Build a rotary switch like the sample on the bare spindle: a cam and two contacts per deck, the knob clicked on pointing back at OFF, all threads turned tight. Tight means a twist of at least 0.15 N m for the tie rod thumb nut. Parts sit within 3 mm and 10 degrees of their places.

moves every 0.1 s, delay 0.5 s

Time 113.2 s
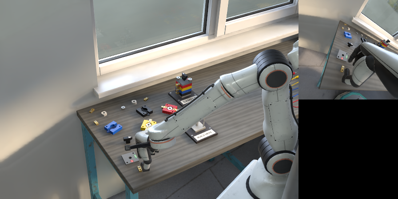C535 R488771522492600500476498597016t525540654i525593657m509562605r486557594l470556584e588644492

R501499501
hold
hold
R499502500
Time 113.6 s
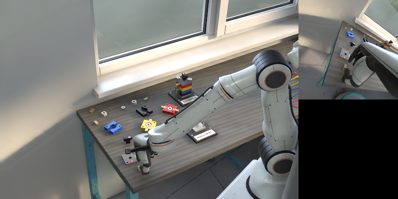C535 R488773520492600499473499596016t525540654i525593657m509562605r486557594l470556584e587644492

R498505499
R497509499
R497510499
R498508500
R499504500
hold
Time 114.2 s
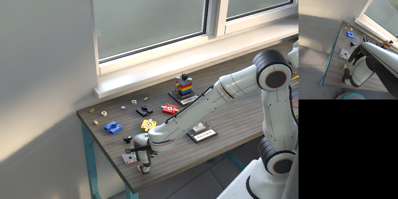C535 R487773521491600499473499596016t525540654i525593657m509562605r486557594l470556584e587644492

hold
hold
hold
hold
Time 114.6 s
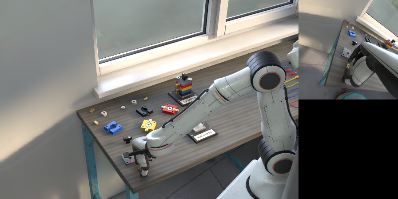C535 R486777520492600499473499596016t525540654i525593657m509562605r486557594l470556584e583646492

hold
Rt500506500i500495500
hold
Ri501495500
Ri501495500
Rt500496500i500499499
Rt500500499i500497498m500500499r500500498l500500499
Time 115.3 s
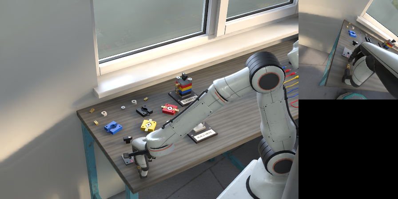C535 R486778520491600499473499596016t525540654i525593657m509562605r486557594l470556584e582646492

Rt500506498i501492497m500500495r500500496l500500496
Rt501509497i502491497r500500496l501500496
Rt501509497m500500495r500500496l501501496
Rt501510496i501491496m500500496r500500496l501501497
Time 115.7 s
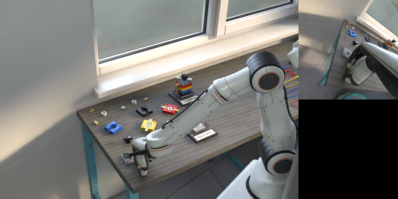C535 R486777520491600499473499596009t525545655i525588657m509562605r486557594l470556584e582646492

Rm500500496r500500496l501501497
Rm500500496r500501496l500501497
Rm500500496r500501496l500501497
Rm500500496r499501496l500501497
